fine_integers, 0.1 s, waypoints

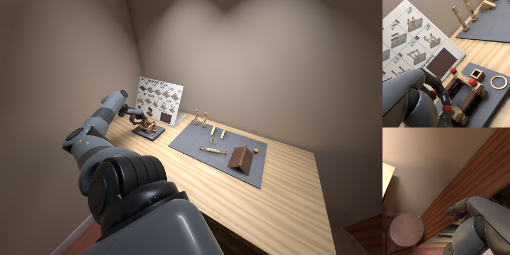R 541 -275 1139, 0 0 -100, 100 0 0, 96, tips 17 -13 122, 29 106 123, 6 107 125, -18 107 121. L 137 839 880, 0 3 -100, -97 -25 -1, 2, tips 16 -33 108, 25 -56 109, 6 -45 64, -14 -42 56. Base. Head 60 39. Camera 93 74 1399, 39 67 -63, 87 -50 0
54053,-27472,113924,-22213,-22214,11,9600,1684,-1262,12196,2906,10595,12350,560,10687,12460,-1797,10678,12108,13688,83870,88008,-24612,19157,250,154,1638,-3262,10762,2478,-5639,10902,560,-4494,6368,-1352,-4237,5633,0,0,0,10456,6823

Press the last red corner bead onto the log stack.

54060,-27527,113910,-22215,-22210,3,9600,1683,-1259,12197,2905,10594,12351,560,10686,12460,-1797,10676,12109,13606,83895,87525,-24568,19125,266,0,1927,-3865,10559,2378,-5034,10591,560,-4496,6360,-1339,-4241,5625,-7,18,7,10358,6823
